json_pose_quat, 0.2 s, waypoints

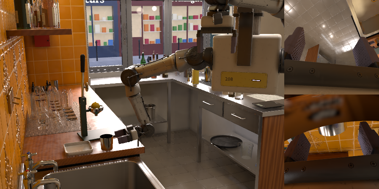R 133 -656 63, 60 -78 -18, 79 61 -1, 94. L 579 -42 603, 0 0 -100, 0 -100 0, 94. Camera 1596 142 684, -89 -39 -22, -40 92 -2
{"right": {"position": [0.133, -0.656, 0.063], "rotation": [0.576, 0.335, 0.690, -0.284], "gripper": 0.094}, "left": {"position": [0.579, -0.042, 0.603], "rotation": [0.000, -1.000, 0.000, 0.000], "gripper": 0.094}}

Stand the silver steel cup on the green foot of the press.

{"right": {"position": [0.142, -0.669, 0.061], "rotation": [0.577, 0.337, 0.688, -0.284]}, "left": {"position": [0.579, -0.042, 0.604], "rotation": [0.000, -1.000, -0.001, 0.000]}}
